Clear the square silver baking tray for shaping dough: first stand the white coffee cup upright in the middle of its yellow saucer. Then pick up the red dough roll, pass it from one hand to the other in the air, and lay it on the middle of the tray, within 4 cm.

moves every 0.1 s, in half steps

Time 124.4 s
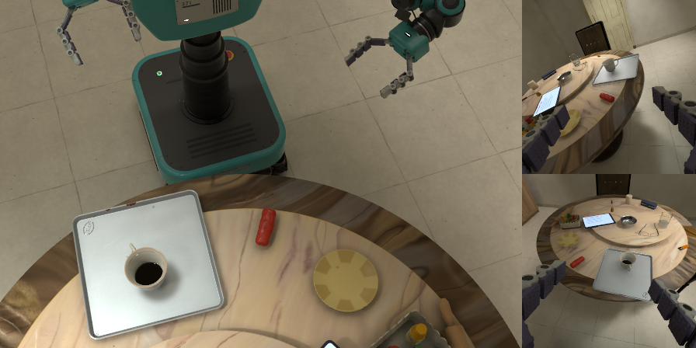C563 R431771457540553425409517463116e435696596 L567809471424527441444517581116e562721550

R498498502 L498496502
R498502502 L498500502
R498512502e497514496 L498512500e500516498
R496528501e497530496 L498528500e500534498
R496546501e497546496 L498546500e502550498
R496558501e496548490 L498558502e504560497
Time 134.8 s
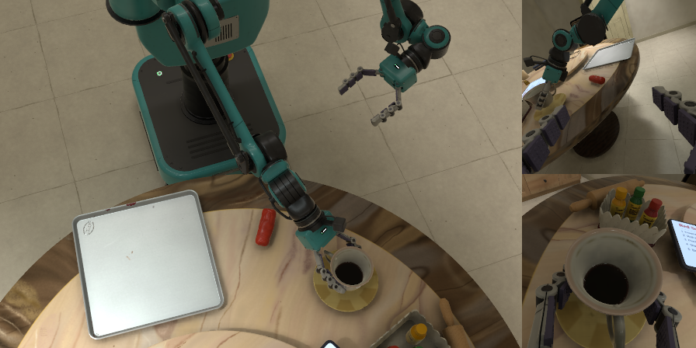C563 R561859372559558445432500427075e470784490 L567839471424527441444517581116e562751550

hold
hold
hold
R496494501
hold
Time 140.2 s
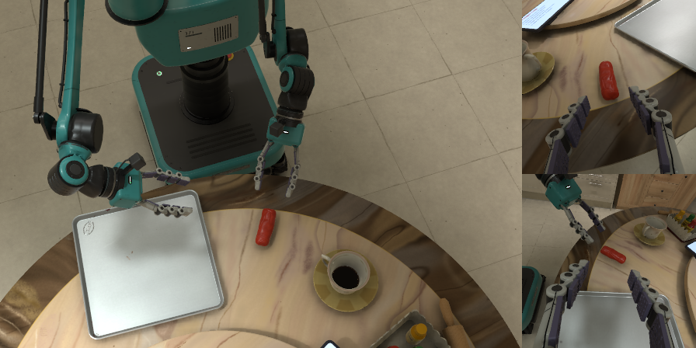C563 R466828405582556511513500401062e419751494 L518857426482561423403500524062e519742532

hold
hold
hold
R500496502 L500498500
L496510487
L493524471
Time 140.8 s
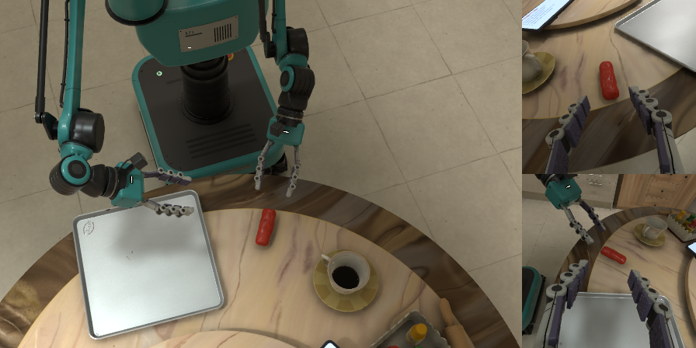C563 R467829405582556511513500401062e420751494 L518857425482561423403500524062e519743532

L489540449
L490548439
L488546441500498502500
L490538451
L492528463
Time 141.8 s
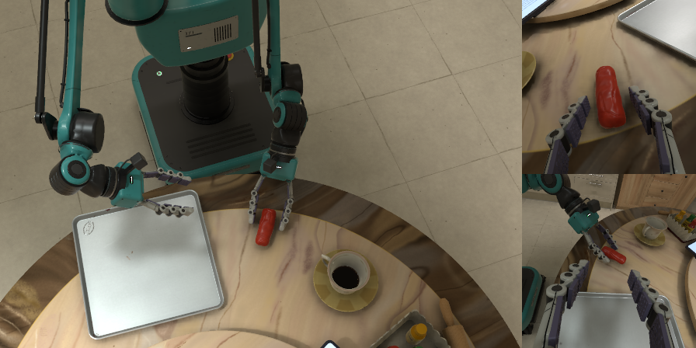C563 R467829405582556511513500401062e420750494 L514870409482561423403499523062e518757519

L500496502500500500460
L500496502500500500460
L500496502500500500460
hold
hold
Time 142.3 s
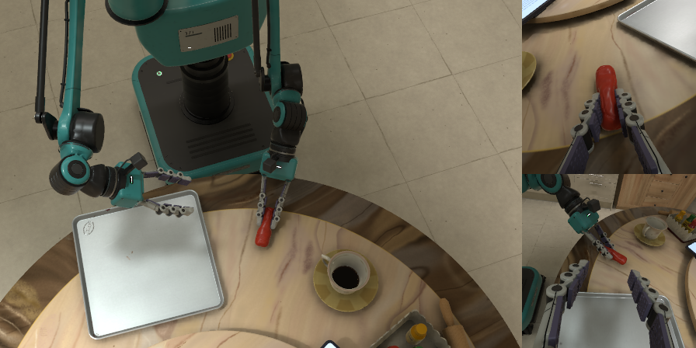C563 R467829405582556511513500401062e420751494 L514870409482562423403500523020e518756520

hold
hold
L500476502
L500452502500504500500
L494424501500512500500
L486412500498522500500
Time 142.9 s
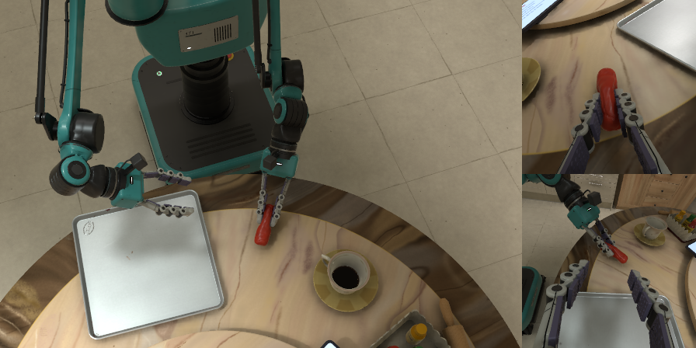C563 R467829405582556511513500401062e420751494 L514864409480562424403500525019e517752523

L480424499498532500500
L476444500496540503500
L473462498496544503500
L471468499496546503500
L471468499496546503500
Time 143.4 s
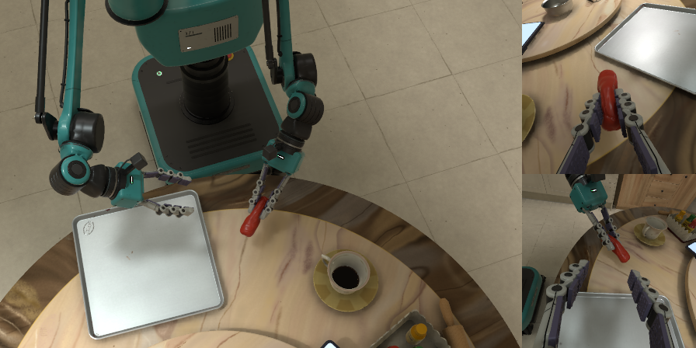C563 R467829405582556511513500401062e420751494 L508852409459561432414499551019e520748527

L470468501497546505500
L470468501497544505500
L472468501497544505500
L472468501496544503500
L472468501496546503500
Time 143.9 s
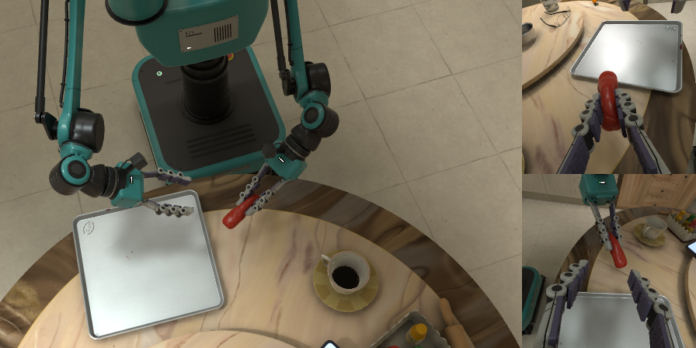C563 R467829405582556511513500401062e420750494 L502846409438559448435499576018e523751525

L472468501498546502500
L474470500498544502500
L474468500498544502500
L472470501496544503500
L472468501497544505500
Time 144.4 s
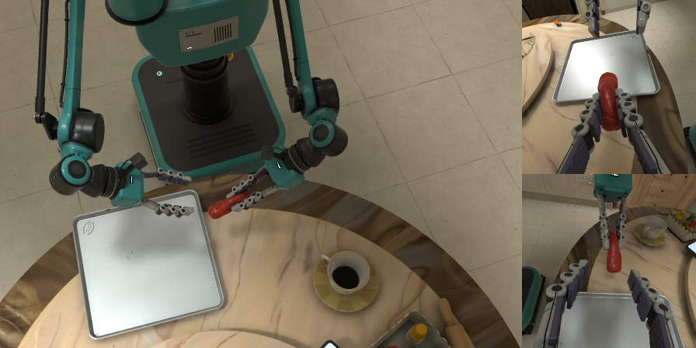C563 R467829405582556511513500401062e420750494 L496840408424558471464500593018e524758519

L474472502499540504500
L482476503498532502500
L487482504498524502500
hold
L498492502
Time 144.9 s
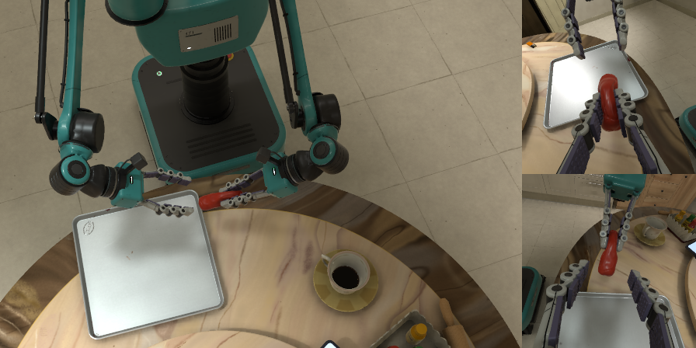C563 R467829405582556511513500401062e420750494 L491836408418556489487500599018e524767514

L500494502
hold
hold
R515508504
R531520505
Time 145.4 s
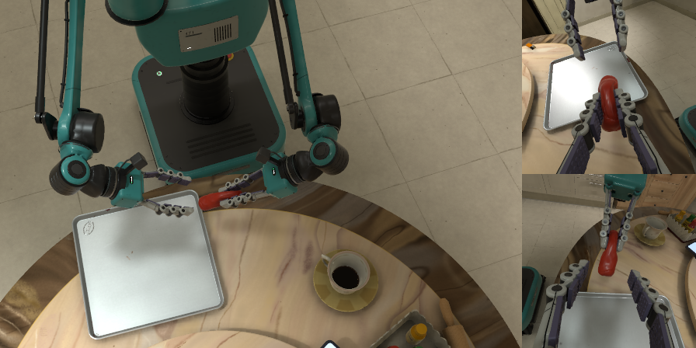C563 R467829405582556511513500401062e420750494 L491836408418556489487500599018e524767514

R550532508
R556538509498498500500
R554536509
R544530509
R536522508
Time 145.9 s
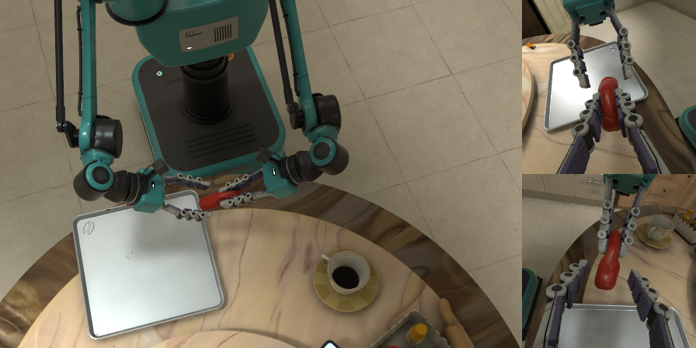C563 R478837406582556511514500401062e424753491 L491836408418556489487500599018e524767514

R528516508
R519508505
hold
hold
R500496502500500500460
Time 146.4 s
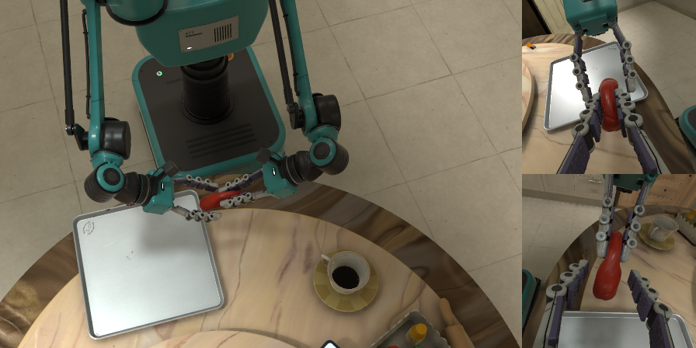C563 R481840407582556511514500401062e426754491 L491836408418556489487500599018e524767514

R500496502500500500460
R500496502500500500460
R500496502500500500475
hold
hold
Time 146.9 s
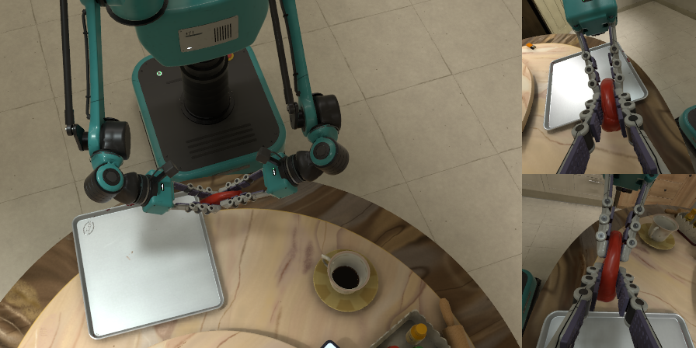C563 R481840407582556511514500401020e426754491 L491836408418556489487500599018e524767514

R501496504500500500497
hold
hold
hold
R502496502 L500496502500500500532
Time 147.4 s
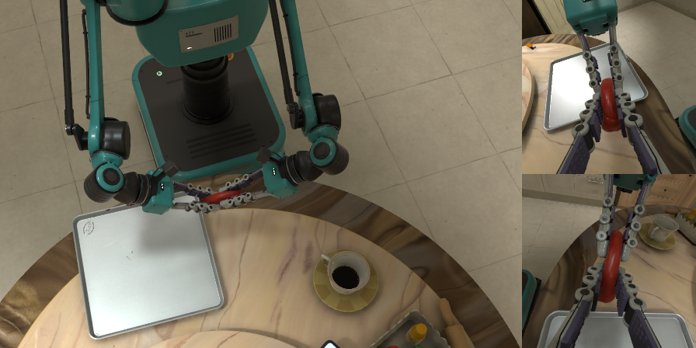C563 R481840407582556511514500401018e426754491 L491836408418556489487500599018e524767514

hold
hold
hold
R498496500500502500500 L505496503500500500513
R487498494500508502500 L515488506
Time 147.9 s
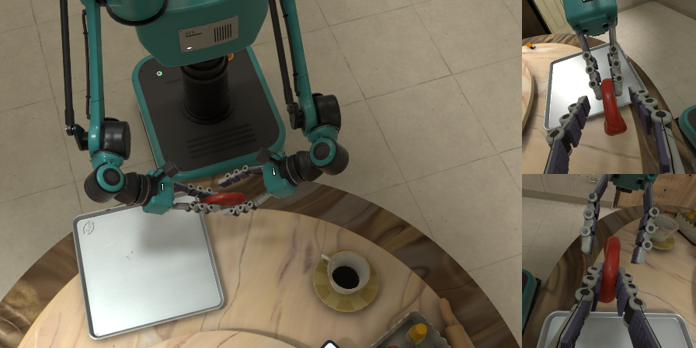C563 R481840407582556511513500401018e426754491 L492836408418556489487500599063e524767514

R473502486501516504500 L530478507500500500525
R455506475501528506500 L550462510
R441508465501536506500 L565454511500500500533
R430510459501542508500 L571450512
R426510456501544508500 L569450511500500500519
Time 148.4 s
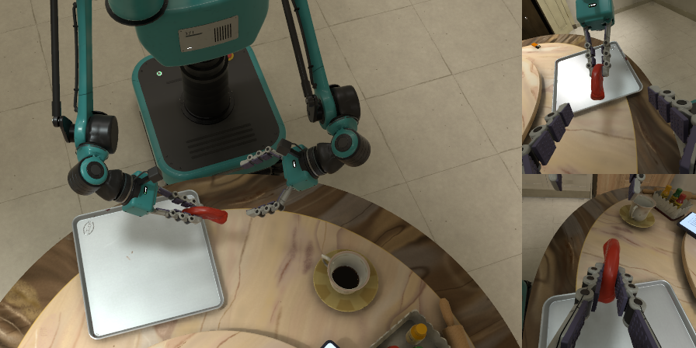C563 R470842400580559493490501400018e422752493 L503828410418556489487500599110e528765516

R424510456502544510500 L554458509
R424512456502544510500 L542468507
R424512456502544510500 L523482506
R424512456502544510500
R424510456501544508500
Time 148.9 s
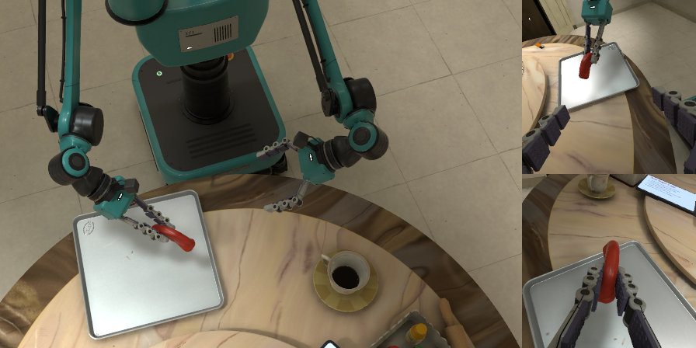C563 R453846390570565469459502409018e417749495 L510823411418556489487500599116e531765517

R424514458501544508500
R432536467501540508500
R441562475501532508500
R460578491499520506500
R474578502
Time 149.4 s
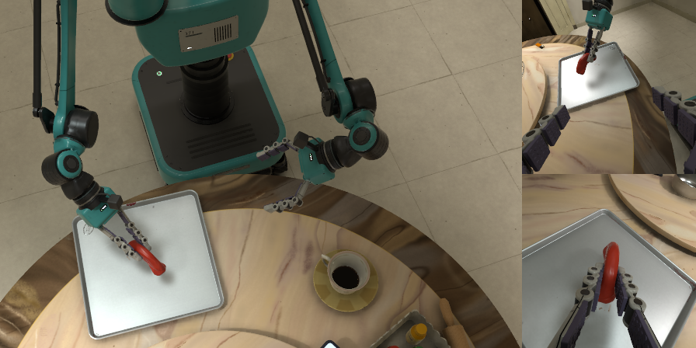C563 R440857384558568454438500421018e414752493 L510823410418556489487500599116e531765517

R486564511
R488550514500500500500
R488540514
R488534512500500500538
R491520510
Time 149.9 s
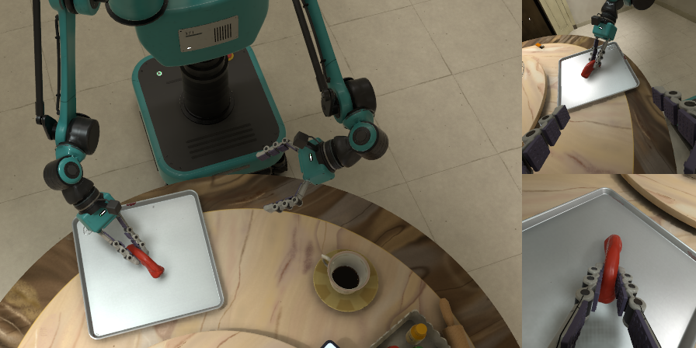C563 R437867386558567454438500422018e412758489 L510823411418556489487500599116e531765517

hold
hold
hold
R500496502
hold
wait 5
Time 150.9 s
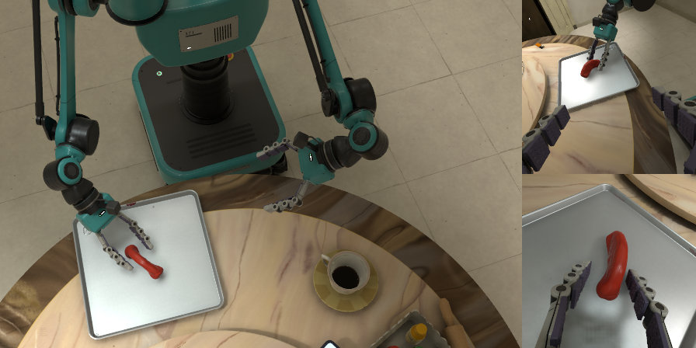C563 R437869386557568454438500422056e412759488 L510823411418556489487500599116e531765517

R491478510500500500511
R479456520500500500532
R463430533
R452412541500500500540
R445404544500500500525
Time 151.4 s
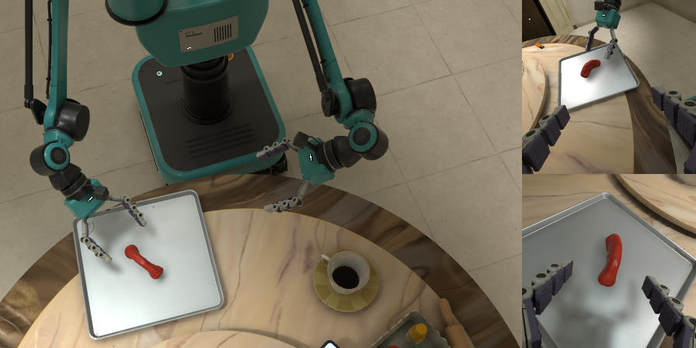C563 R430858391557568454438500422105e410751494 L510823411418556489487500599116e531765517

R448406543500500500514
R458422538
R470442527
R483466517
hold
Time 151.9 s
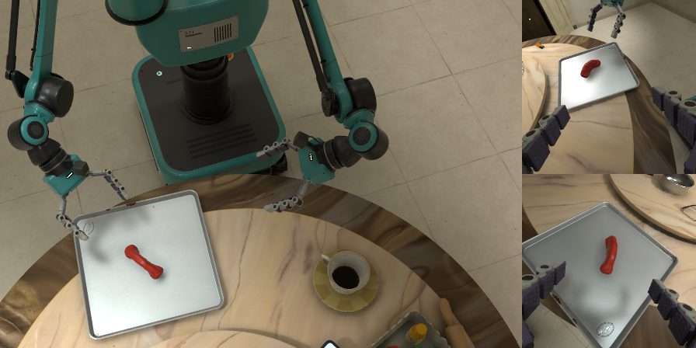C563 R423845398557568454438500422116e408741505 L510823411418556489487500599116e531765517

hold
hold
hold
hold
hold
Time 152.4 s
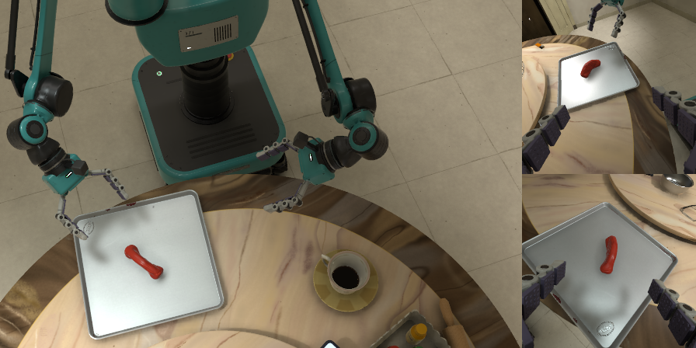C563 R422844398557568454438500422116e408741505 L510823411418556489487500599116e531765517

hold
hold
hold
hold
hold
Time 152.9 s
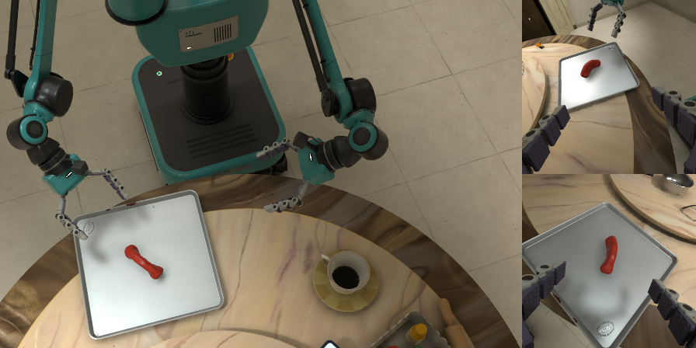C563 R422844398557568454438500422116e408741505 L510823411418556489487500599116e531765517

done
